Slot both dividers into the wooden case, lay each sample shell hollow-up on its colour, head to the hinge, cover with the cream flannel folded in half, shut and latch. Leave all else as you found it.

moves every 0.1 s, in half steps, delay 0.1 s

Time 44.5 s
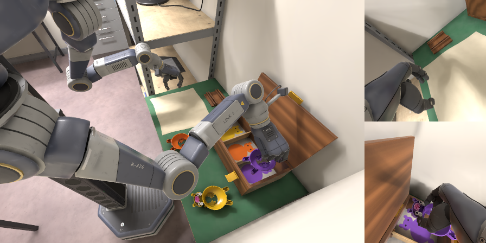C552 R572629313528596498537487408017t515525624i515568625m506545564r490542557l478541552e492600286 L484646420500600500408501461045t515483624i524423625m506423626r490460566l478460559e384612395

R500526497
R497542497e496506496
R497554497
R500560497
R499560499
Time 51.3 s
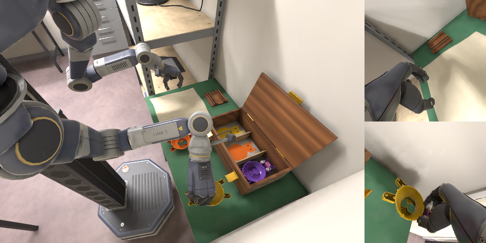C552 R510632284481596479540488409015t515525624i515566625m507544565r491540558l479540552e436614315 L483646420500600500408500461045t515483624i524423625m506423626r490460566l478460559e384612395

R525440541499438501500e485502492
R535464563500438500500e490502494
R540482581500438500500m500501499r500502499l500501499e491502498
R544494595500438500500e496500502
R546500599501438499500e503502497
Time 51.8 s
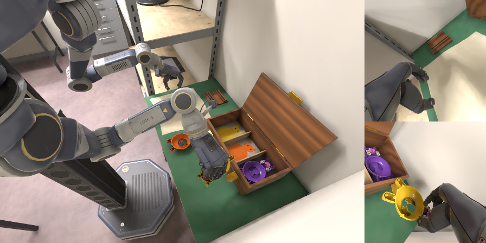C552 R521625302494596471581488442016t515525624i515566625m507544563r490542556l478541551e434613315 L484646420500600500408500461045t515483624i524423625m506423626r490460566l478460559e384612395

R546500596501438499500e508502497
R542500591501440499500
R541502584501440499500
R537502578503438500500
R535502569503438500500
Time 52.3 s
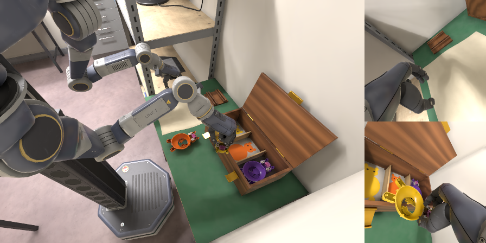C552 R534626329512596473599488502016t515525624i515566625m507545563r490542556l478542551e436613315 L484646420500600500408501461045t515483624i524423625m506423626r490460566l478460559e384612395

R532502560503438500500
R529504552501438499500
R525504544501438499500e520502496
R521504534503438500500e524500497
R519502527503438500500e532500497
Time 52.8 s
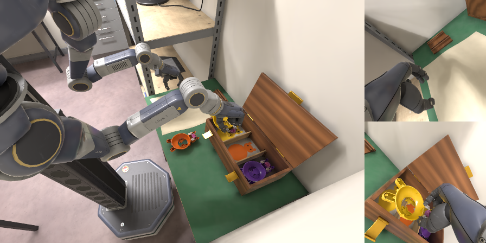C552 R542626343525596484582488557016t515525624i515566625m507545563r490542556l478542551e442613315 L484646420500600500408501461045t515483624i524423625m506423626r490460566l478460559e384612395

R517504523503438500500e540498498
R517504520503438500500e544492502
R517504520501438501500
R517504520501438501500
R517502520503436500500
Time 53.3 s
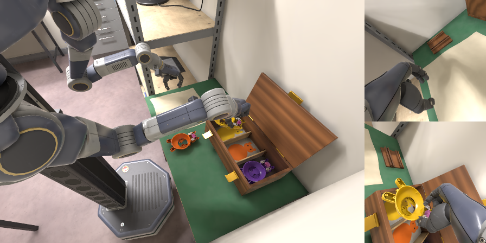C552 R547628350529596501536488592016t515525624i515566625m507545563r490542556l478542551e455611316 L484646420500600500408501461045t515483624i524423625m506423626r490460566l478460559e384612395

R518502519503438500500
R518502519501438501500
R517502520500438500500e577456509
R517502520500442500500
R515502519500446500500
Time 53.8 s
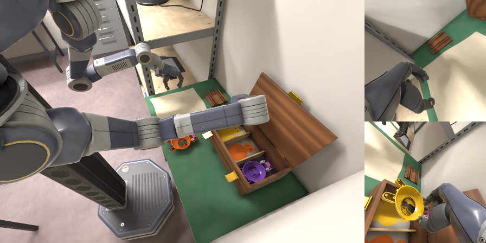C552 R553629357523596516480488597016t515525624i515566625m507545563r490542556l478542551e474601317 L484646420500600500408501461045t515483624i524423625m506423626r490460566l478460559e384612395

R511500512501458499500
R507498507503472500500
R503498503501486501500
hold
hold
